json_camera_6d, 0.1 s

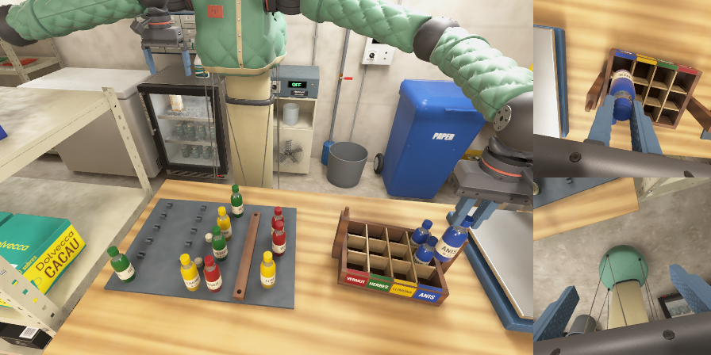R -307 -341 823, 1 78 63, -98 -11 14, 110. L 387 83 501, 1 78 62, -97 -15 20, 20. Base. Camera 643, -1 -78 -62
{"right": {"position": [-0.307, -0.341, 0.823], "rotation": [-0.176, 0.617, -0.767, -0.984, -0.105, 0.141], "gripper": 0.110}, "left": {"position": [0.387, 0.083, 0.501], "rotation": [-0.252, 0.605, -0.755, -0.968, -0.150, 0.202], "gripper": 0.020}, "base": [0.000, 0.000, 0.000]}

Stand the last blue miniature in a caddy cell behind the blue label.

{"right": {"position": [-0.307, -0.341, 0.823], "rotation": [-0.176, 0.617, -0.767, -0.984, -0.105, 0.142], "gripper": 0.110}, "left": {"position": [0.388, 0.100, 0.515], "rotation": [-0.251, 0.605, -0.755, -0.968, -0.150, 0.202], "gripper": 0.000}, "base": [0.000, 0.000, 0.000]}
